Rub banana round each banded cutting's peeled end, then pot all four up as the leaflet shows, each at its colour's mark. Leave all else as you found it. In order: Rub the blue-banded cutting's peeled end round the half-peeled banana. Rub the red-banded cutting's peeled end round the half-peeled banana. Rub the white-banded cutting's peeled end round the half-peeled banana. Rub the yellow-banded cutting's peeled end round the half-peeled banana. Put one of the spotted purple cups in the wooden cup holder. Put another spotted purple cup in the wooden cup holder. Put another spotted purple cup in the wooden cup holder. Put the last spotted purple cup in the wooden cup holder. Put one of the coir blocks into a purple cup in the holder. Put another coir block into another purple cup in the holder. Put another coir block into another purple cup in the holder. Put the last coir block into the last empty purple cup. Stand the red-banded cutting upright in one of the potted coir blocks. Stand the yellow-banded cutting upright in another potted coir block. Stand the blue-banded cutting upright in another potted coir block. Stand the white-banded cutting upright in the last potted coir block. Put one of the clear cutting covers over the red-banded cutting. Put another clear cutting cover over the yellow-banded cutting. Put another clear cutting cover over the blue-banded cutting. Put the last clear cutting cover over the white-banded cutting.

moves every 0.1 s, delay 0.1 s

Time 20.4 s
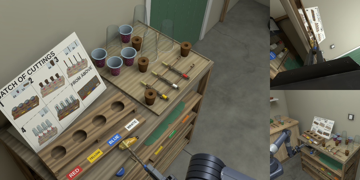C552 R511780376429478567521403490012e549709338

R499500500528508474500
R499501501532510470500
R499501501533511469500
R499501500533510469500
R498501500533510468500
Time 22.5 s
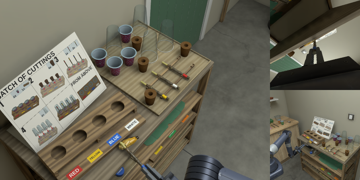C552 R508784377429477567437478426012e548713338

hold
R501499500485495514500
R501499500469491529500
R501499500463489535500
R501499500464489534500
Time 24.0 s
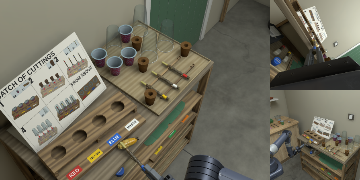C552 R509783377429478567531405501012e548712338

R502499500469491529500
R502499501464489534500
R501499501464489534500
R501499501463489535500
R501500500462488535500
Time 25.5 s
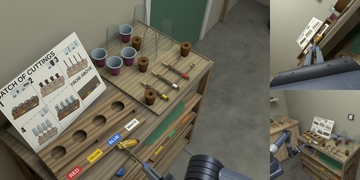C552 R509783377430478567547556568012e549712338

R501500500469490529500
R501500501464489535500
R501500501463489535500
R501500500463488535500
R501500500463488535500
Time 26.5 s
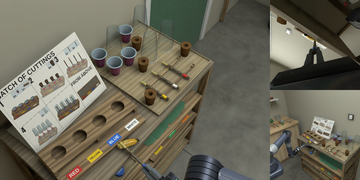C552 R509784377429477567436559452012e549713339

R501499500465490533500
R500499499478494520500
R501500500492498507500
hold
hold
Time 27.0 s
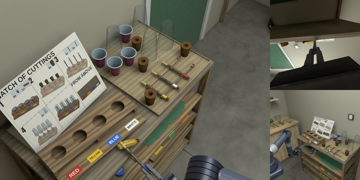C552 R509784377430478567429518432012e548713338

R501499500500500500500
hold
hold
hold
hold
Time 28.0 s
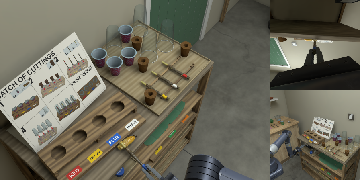C552 R509783377429478567432549445012e549711338

R502495501539512463500
R502497501539512464500
R501498501540512463500
R500499501539512463500
R501498501539512463500
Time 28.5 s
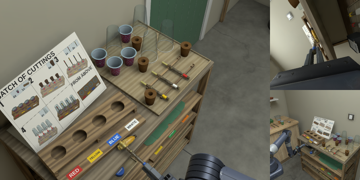C552 R509781377429477567483597515012e549710339

R501498500539512463500
R500498500540512462500
R500499500540512462500
R500499501540513463500
R500498500539513463500
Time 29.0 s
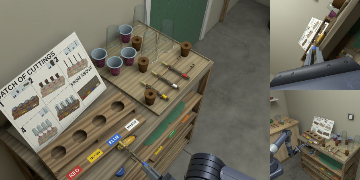C552 R508781378429477567551549571012e549710339

R500498500539512462500
R501499500539512463500
R501499500540512463500
R500499500539512463500
R500498500539513462500
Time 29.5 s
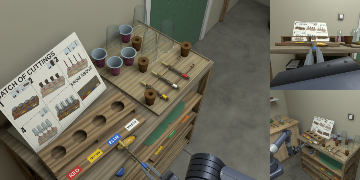C552 R508781378429478567568452556012e549710339

R500499500540513463500
R500499500540512463500
R500499500540512462500
R500499500539512463500
R500500500539512463500
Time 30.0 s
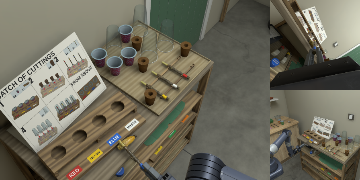C552 R507781378429478567517403485012e549710338

R501500500540513463500
R501500500540513463500
R501500500539512463500
R501502501538512463500
R501503501537511465500
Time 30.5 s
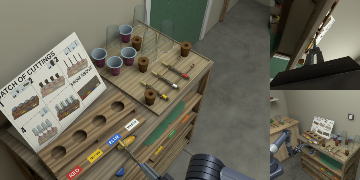C552 R507782378429478567449450430012e549710338

R500504501524507478500
R500503501
hold
R501500500500500500500
hold
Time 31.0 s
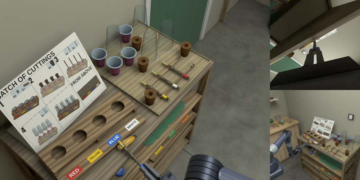C552 R507783378429477567437477426012e549712339

hold
R501499500484495514500
R501499500469491529500
R501499500464489534500
R501498500463489534500
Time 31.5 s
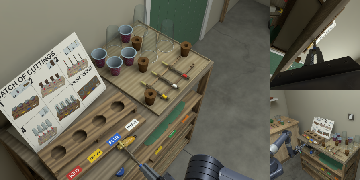C552 R507783378429477567461434436012e549712339

R501498501463489534500
R501499500463488535500
R501499500463489535500
R501499500465490533500
R501499500478493521500
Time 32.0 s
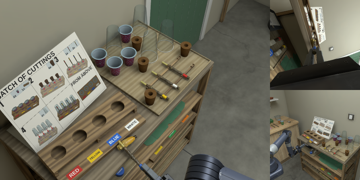C552 R507783378430478567525403495012e549711338

hold
hold
hold
R501499501484495515500
R502499501469491529500
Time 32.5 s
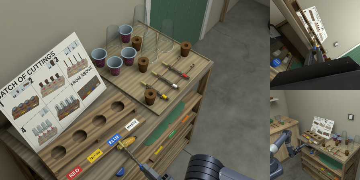C552 R507783378429477567540409511012e549712339

R502499501464489534500
R501499500463489535500
R501499500463489535500
R501499500463488535500
R501499501463488535500
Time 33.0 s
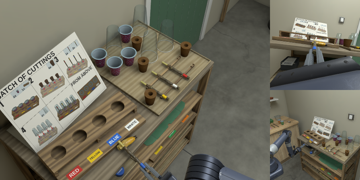C552 R507783378429477567571476567012e549711339

R501500501463489535500
R501500501463489535500
R502500500466489533500
R502500500478493521500
R501499500
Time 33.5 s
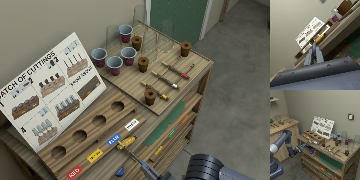C552 R507783378430477567548555568012e549712339

hold
hold
R501500500484495515500
R501500501469490530500
R501500501464489535500
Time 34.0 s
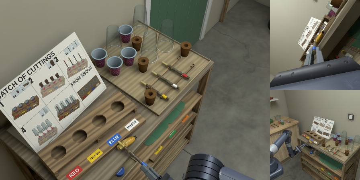C552 R507783378429477567527579555012e549712339

R501500500464489534500
R500500500463488535500
R500500500463488535500
R501500500463488535500
R501500500463489534500
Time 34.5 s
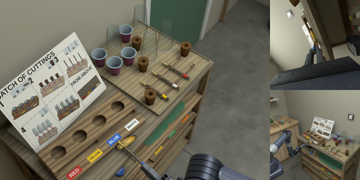C552 R507783378429477567461592491012e549712339

R501500500463489535500
R500499500463489535500
R500499500463489535500
R501499500466489532500
R501500500478493520500
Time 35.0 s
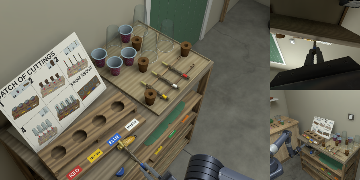C552 R507783378429477567429526434012e549712339

hold
hold
hold
R501499500
R501498500
R501497500
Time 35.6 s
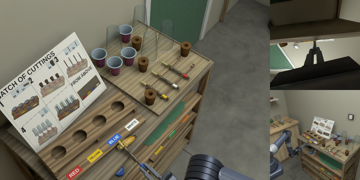C552 R507783378429477567429517431012e549712339

R501496500
R502493499
R503490499
R503486498500500501500
R503484498
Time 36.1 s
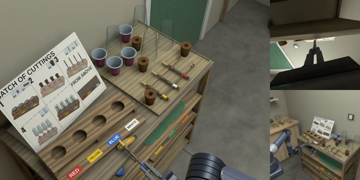C552 R507779378429478567429517431012e549708338

R503489498
hold
R501499500
hold
R501497500500501500500
R501486500500503496500
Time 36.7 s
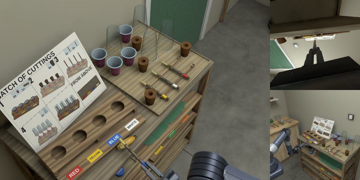C552 R508776377429477567429517431012e550705337

R502475501502506491500
R510477510513509480500
R517485521526510470500
R522492529532509465500
R523497530533509464500
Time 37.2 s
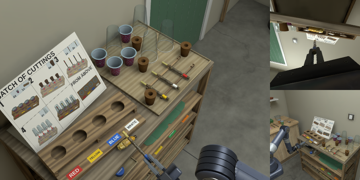C552 R512767383433483572434557451012e556693341

R523499530534509463500
R523500530534509463500
R524500530534508464500
R524500530534507464500
R524500531535508463500
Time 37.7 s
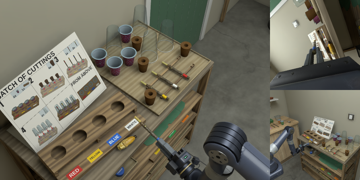C552 R525767400433483573488599512012e566693359

R525499531535508463500
R525499531534507464500
R525499531534506464500
R524499531534506464500
R524499532534506464500
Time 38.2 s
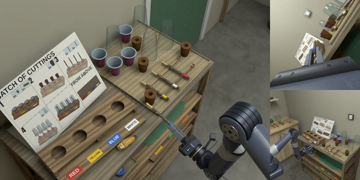C552 R538767417431483571551557564012e582693375

R523498533535505464500
R522498534535505464500
R520497535535505464500
R519496536536504464500
R517496536536504464500
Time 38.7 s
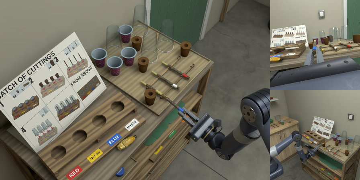C552 R549767436427485567567467566012e600692385

R516496536535504464500
R514495536535504464500
R513495537536503464500
R512495536536503465500
R512495535536503465500
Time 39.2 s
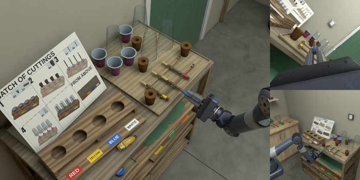C552 R557765456423492564523404515012e611691388

R512495535536502465500
R511495535536502465500
R511495535536502464500
R511495534536501465500
R511495534537500465500
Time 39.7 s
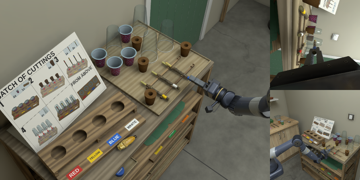C552 R563762476423500564460423451012e618694391

R510496534536500466500
R510498534534500468500
R511503536532500470500
R514517536519500482500
R515531532
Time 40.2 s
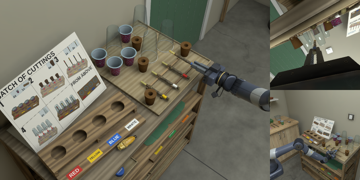C552 R568763495424505565435497424012e622706396

R511533520501501500500
R506526508
R502517501500501501500
R501510499500501501515
R500504499
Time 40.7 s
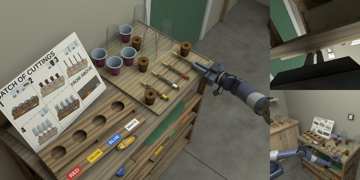C552 R573777503425505566434500425012e624722398

R500501499500500500500
hold
hold
hold
R504492494
R507483487
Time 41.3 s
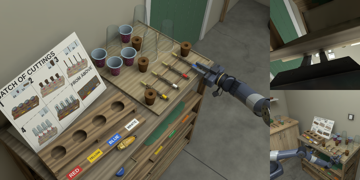C552 R573777503425505566434500425027e624720398

R501476477
R491477468500499500500
R480483465
R475490466
R480501476
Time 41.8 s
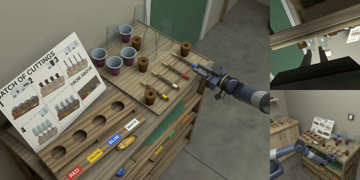C552 R569767489425505566434500425027e620701394

R489509486
R496508494
hold
hold
hold
hold
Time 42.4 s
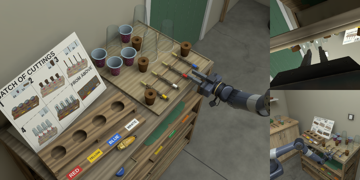C552 R564770484425505566434500425027e618701393

R500499499
R500499498
hold
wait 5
R496506503
R492513506
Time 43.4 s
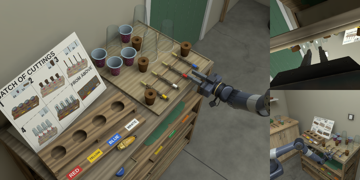C552 R563771484425505566434500425027e617702394

R491515507
R493511506
R495508504
R496505502
hold
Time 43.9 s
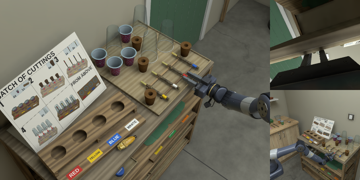C552 R560777488425505566434500425027e615710395

hold
R501499499501500500473
hold
R501500499500500500500
hold
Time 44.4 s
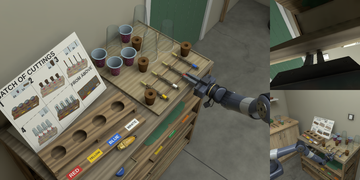C552 R560777488425505566434501425012e615710395

hold
R500499499
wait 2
R500485498
R499470494
R496460481498500502500
R492462466495500505500
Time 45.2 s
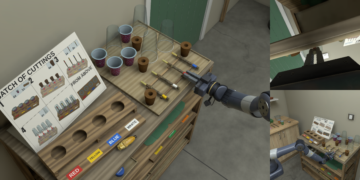C552 R559769486425505566434500425012e615700392

R489476453491500511500
R487492444487500516500
R486501441485501519500
R485502440484500519500
R485503441485500519500
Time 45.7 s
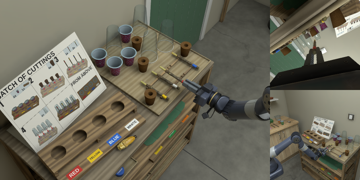C552 R553762458425500566438467429012e607685384

R486503441485500519500
R485503442485499519500
R483503442485499520500
R479504443485499520500
R475504444485498519500
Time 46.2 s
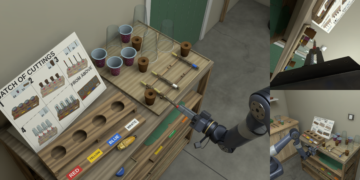C552 R544764427425493566457429444012e591685377

R472503448485498519500
R469504450485498519500
R467504451486498519500
R466503451486498519500
R465503451486497519500
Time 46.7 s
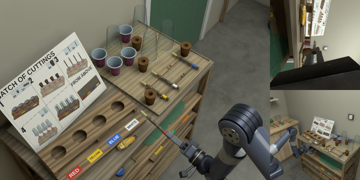C552 R527766399427485566488407466012e567691359

R466505452487497519500
R469513456487497518500
R474523462488497516500
R484527477493498509500
R495525491498499503500
